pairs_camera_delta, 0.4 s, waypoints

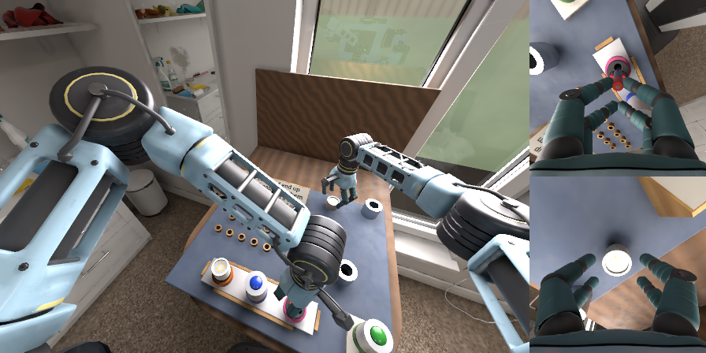R 260 73 686, 0 72 69, -46 -61 64, 57, tips 19 -36 131, 19 37 131, -19 37 131, -19 -37 131. L 71 257 408, 0 72 69, -79 42 -44, 9, tips 19 13 130, 19 -12 130, -19 -6 128, -19 6 128. Base. Camera 597, 0 -72 -69

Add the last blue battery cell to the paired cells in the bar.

R: position x=-1 y=+0 z=+0 rotation rx=+0.3 ry=-0.4 rz=-0.4 grip=+1 thumb thumb_x=+0 thumb_y=-1 thumb_z=+0 index index_x=+0 index_y=+1 index_z=+0 middle middle_x=+0 middle_y=+0 middle_z=+0 ring ring_x=+0 ring_y=+1 ring_z=+0 | L: position x=+0 y=+4 z=+4 rotation rx=-0.1 ry=+0.1 rz=-0.1 grip=-9 thumb thumb_x=+0 thumb_y=-9 thumb_z=-3 index index_x=+0 index_y=+14 index_z=-6 middle middle_x=+0 middle_y=+6 middle_z=-3 ring ring_x=+0 ring_y=-7 ring_z=-3 | base forward=+1 left=+0 turn_left=+0.0
